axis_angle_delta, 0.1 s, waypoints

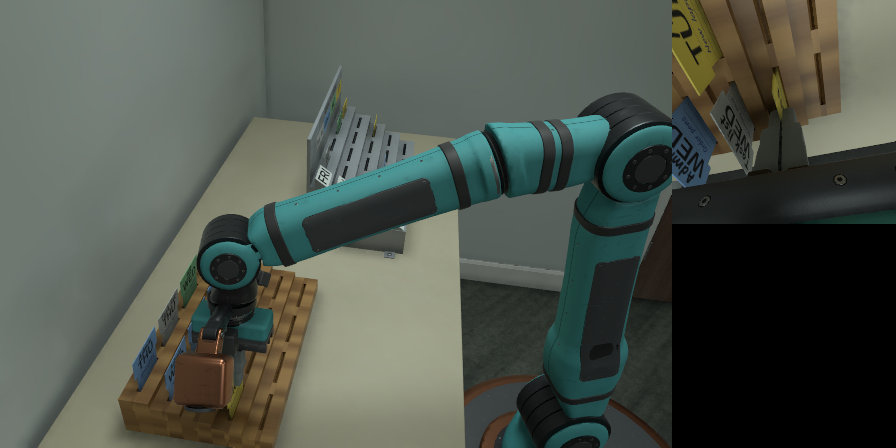R 656 163 102, 1 13 -99, -100 6 0, 0. Base. Camera 473 739 812, 5 -82 -58, -99 -9 4

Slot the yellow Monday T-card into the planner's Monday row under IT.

position: -0.2 -0.4 3.4; rotation: 0.99 0.15 -0.05 0.3; gripper: 0.0
base: 0.0 0.0 0.0
